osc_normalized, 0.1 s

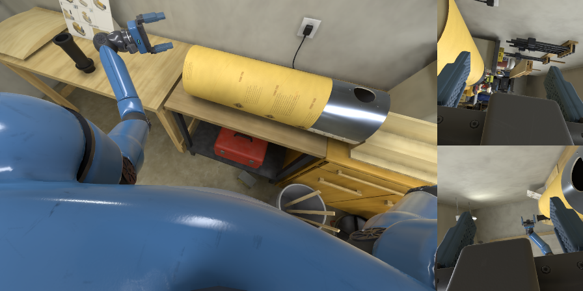R 567 -571 1196, 66 75 0, 0 0 -100, 94. L 659 393 1141, 59 -80 1, -1 0 100, 94. Base. Camera 89 17 1497, 41 12 -91, 28 -96 0

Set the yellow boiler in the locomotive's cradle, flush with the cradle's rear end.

[0.001, 0.000, -0.062, 0.000, 0.000, 0.000, -1.00, 0.002, 0.001, -0.067, 0.000, 0.000, 0.000, -1.00, 0.000, 0.000, 0.000]
